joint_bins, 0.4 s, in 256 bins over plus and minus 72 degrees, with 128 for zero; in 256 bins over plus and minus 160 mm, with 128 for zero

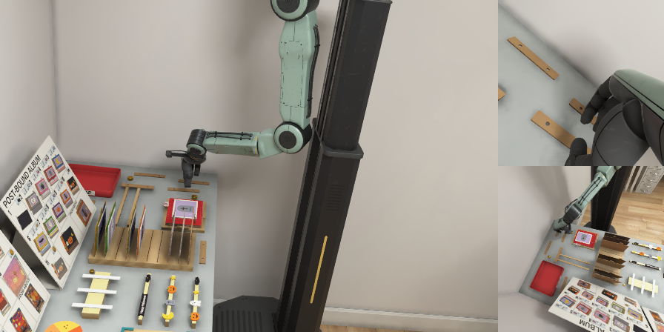R joints 27 -14 90 -36 -60 73, 341 -235 33, 0 1 -100, 9 -100 -1, 13, tips 22 33 128, 23 78 130, 8 52 90, -13 48 80. Torso joints 822. Base. Camera 326 1595 1071, -10 -88 -46, -99 5 12

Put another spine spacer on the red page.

128 128 127 128 128 129 25 128 130 129 128 128 128 128 129 128 128 128 128 128 128 128 128
